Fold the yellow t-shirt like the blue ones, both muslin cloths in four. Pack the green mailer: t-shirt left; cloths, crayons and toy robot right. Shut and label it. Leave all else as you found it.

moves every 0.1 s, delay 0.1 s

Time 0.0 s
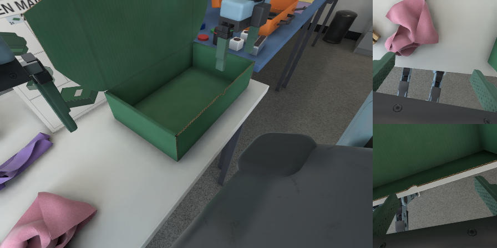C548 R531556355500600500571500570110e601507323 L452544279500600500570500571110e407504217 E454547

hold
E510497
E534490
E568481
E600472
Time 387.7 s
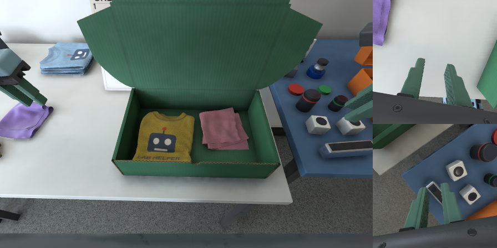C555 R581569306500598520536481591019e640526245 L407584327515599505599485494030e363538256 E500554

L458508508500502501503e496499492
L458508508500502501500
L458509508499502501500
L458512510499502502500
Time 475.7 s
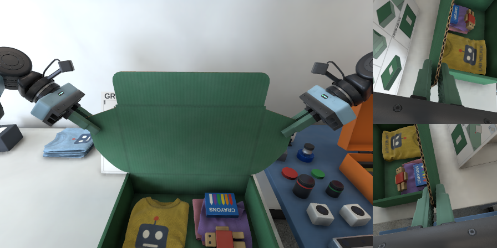C532 R562565345429571503503499600006e621539270 L445565349571571498497500400006e385548279 E500531

hold
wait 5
R500500499499502500500 L500499499500498500500
R500500498499504500500 L501499498500496500500
R500500496500506500500 L500500497500494500500
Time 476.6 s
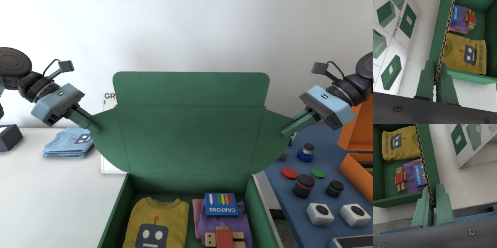C532 R562565345429571504505500600006e622539269 L446565349571571499499500400006e384548278 E500531

R499500495500508500500 L500500496501493500500
R499500495500509500500 L500500495501491500500
R499500495499510500500 L500500495500490500500
R499499494499511501500 L501500495500489500500
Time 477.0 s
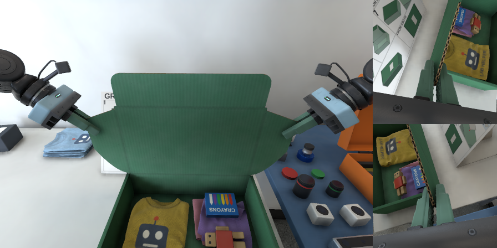C532 R562565344430571511516500599006e626539265 L446565347570571507509501400006e380549274 E500531

R499499494500511501500 L501500494500489500500
R498499494500511500500 L502500494500489499500
R497499495500511500500 L502499495500488500500
R497499495500511500500 L503499495500488500500
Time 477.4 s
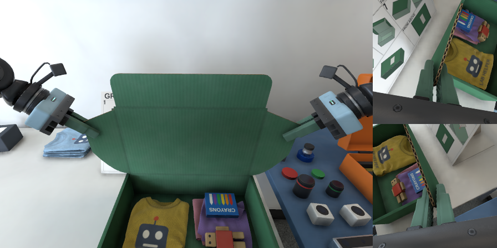C532 R561565341433571522532501595007e630539259 L446565345568571518525501403006e374549269 E500531

R497500495500511500500 L503500494500489500500
R496500495500512500500e506494489 L504500494500489500500e492495490
R496499495500512501500 L504499495500489500500e493493491
R496499494500511501500 L504499495500489499500
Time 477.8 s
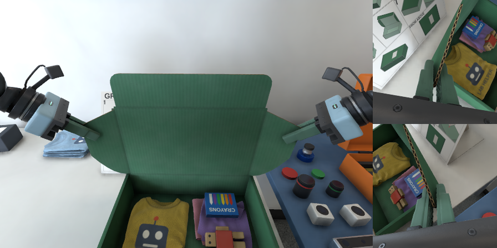C532 R561565339438571533548501588007e633537254 L446565343564571530542500409007e370548264 E500531

R495499495500511500500 L504500496500489499500
R495500496500511500500 L504500496500488500500
R495499496500511500500 L504500496500488500500
R495500495500511500500 L504500495500489500500
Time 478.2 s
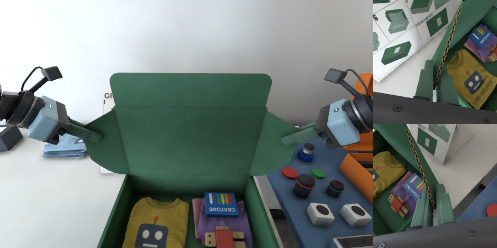C532 R559565337444571543562501578007e635536251 L448565341558571540557500418006e368546261 E500531

R495499496500511500500 L504500496500489500500
R496500497500510500500 L504500497500490500500
R496500497500508500500 L504500497500492500500
R497500498500506500500 L503500498500494500500
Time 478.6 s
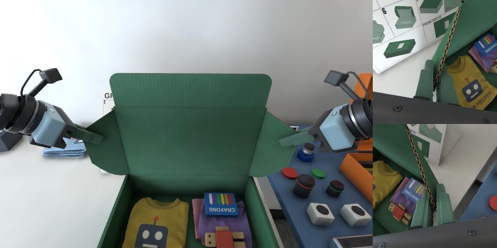C532 R557565335453571553575501566007e636534250 L449565339551570550570500429006e367545259 E500531

R498500499500505500500 L502499499500495500500
hold
R499500500
L501500500
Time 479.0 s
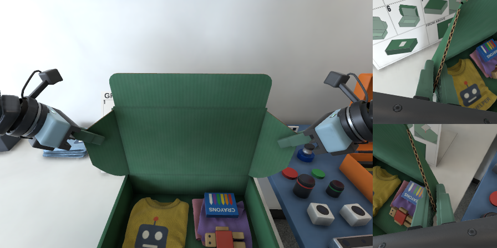C532 R557565335456571555579501562007e635534250 L450565338548570553574500433006e367545259 E500531

hold
hold
R499500499500502500500 L501500500500498501500
R498500498500505499500 L502500499500495501500
R497501498500507499500e498492501 L503500498500493500500
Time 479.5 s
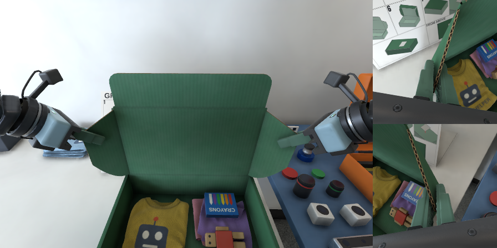C532 R557565335457571556580501560007e635533250 L450565338546571554576500435006e367544260 E500531

R496501498500508500500 L504500497500492500500
R495501497500509500500 L505500497500491501500
R495501497500511499500 L505501497500489501500
R495501497500512499500 L505501498500488500500e507493508
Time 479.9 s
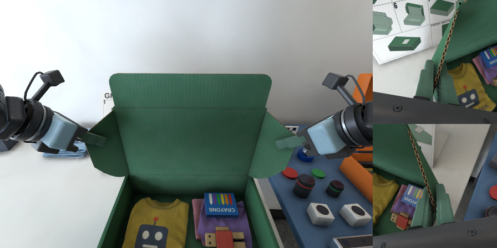C532 R555565334464571561586500551006e634531250 L452565337540571558582500443006e368544261 E500531

R494501498500512500500 L506500498500488500500
R494501498499512500500 L506500498500488500500
R494501498499512500500 L506500499500487500500
R494500499500512500500 L506500499500487501500
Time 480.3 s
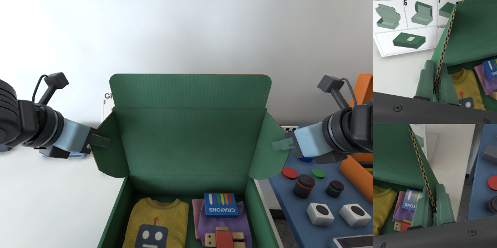C532 R553565333477571566594500533006e631528255 L454565336528570565592500461006e372542265 E500531

R494500499500512499500 L506500499500488501500
R495500500500513499500 L506501499500488500500
R494501500500513500500 L506501499500487500500
R494501500500512500500 L506501499499487501500
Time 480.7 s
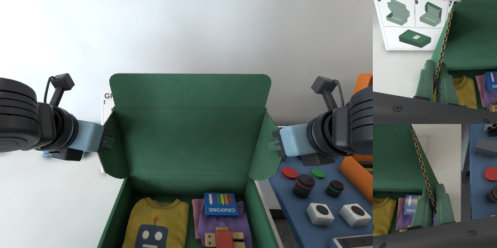C532 R551565332488571569599500517006e627525260 L456565335517570569597500476006e375541270 E500531

R494501500500512499500e483487514 L506500500499488501500
R494500501500513499500e481487515 L506500501500488500500
R494500501500513500500 L506500501500487500500
R494500501500512500500 L506500501500487501500e519493516
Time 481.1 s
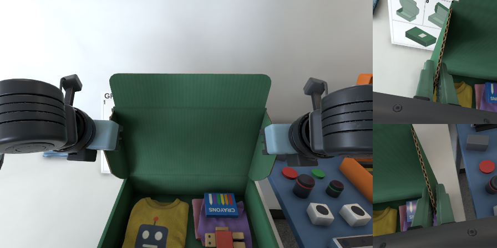C532 R548565332503571571600500496006e618520268 L459565335502571571600500497006e384538278 E500531

R495500501500512500500 L506500500500488501500e520493514
R495501502500513499500 L506501500500488500500e521494513
R494501502500513499500 L507501501500488500500
R494501502500512500500 L507500502500488500500
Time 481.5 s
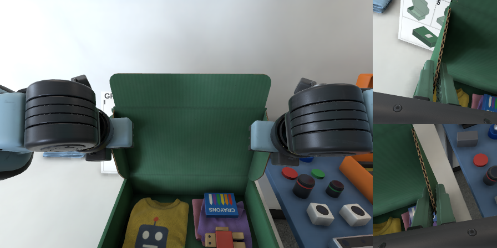C532 R545565332516570569598499478006e610517274 L461565335489570570599500515006e393536283 E500531

R495500503500512500500 L507500502500488500500
R495501503499512500500 L507500502500488500500e521488509
R495501503500512500500 L507501502499489501500e520483507
R496501502500511499500 L506500502499490501500e519486506
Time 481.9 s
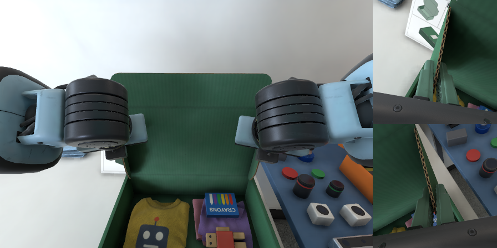C532 R543565333526571566593500463006e603516277 L463565335478570568595500531006e399534286 E500531

R496501502500509499500 L505500501500491500500e517490505
R497501503500507500500 L504500502500493500500e513490503
R498501502500505500500 L503500502500495500500e510492502
R499501501 Le505496501
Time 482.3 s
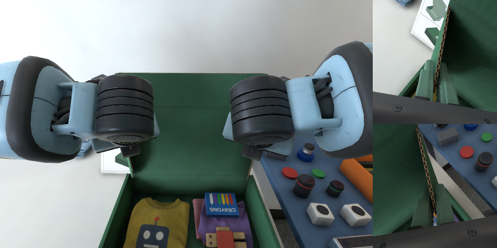C532 R541565334536571561586500450006e596515281 L465565336468570564589500545006e407527288 E500531

hold
L501500500
hold
R501501500500500500511 L501500500499500500511
R501501500500499500500 L501500500499501500500e498495498
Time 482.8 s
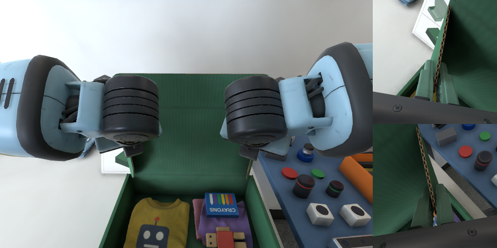C532 R541565334536571561586500449006e595515281 L465565336467570563589500546006e407528288 E500531

R501500500500498500530 L500500500500503500525e498494497
R502500500500496500500 L498499500500504500500e495495496
R502500500500495500527 L498499499500505500527
R502500499500495500500 L498500498500505500500
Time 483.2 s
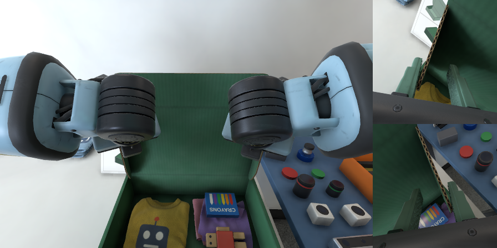C532 R542565334535571562587499452039e597515280 L465565336470571564590500543038e405525287 E500531

R503499499500495500517 L498500499499505500518
R502499499500496500500 L499500499499504500500
R501500499500497500500 L499500499500503500500
L499500500
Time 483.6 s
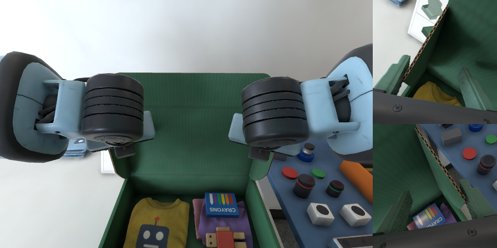C532 R543565333530571564591499458070e600516279 L465565336474571566593500536070e402526286 E500531

hold
hold
R499500499501499500497 L501500499500501500497
R497501498501498500493 L502501498501502500492
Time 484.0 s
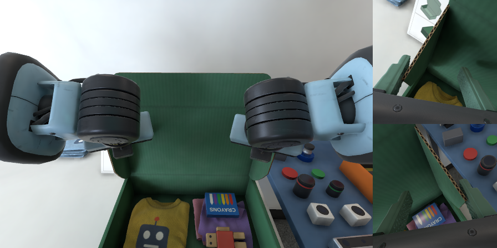C532 R543565333529571564591500459069e601516278 L464565336475571566594500535069e401526285 E500531

R496501498501498500500e500497499 L504501497501502500500
R494501497501497500493 L505502497501502500494
R493501497502496500500 L506501498502503500500
R492501498502496501490 L507501499502504500489
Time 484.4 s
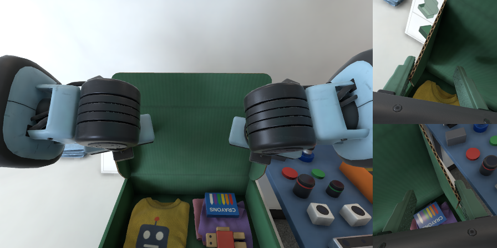C532 R541565332527570567593500462056e601515278 L466565335477570568595500532057e401526285 E500531

R492501500501496500500 L508501499501505500500
R492500501501495500496 L508501500501505500496
R492500501 L507500501
R493500502500498500497 L507500502500502500500
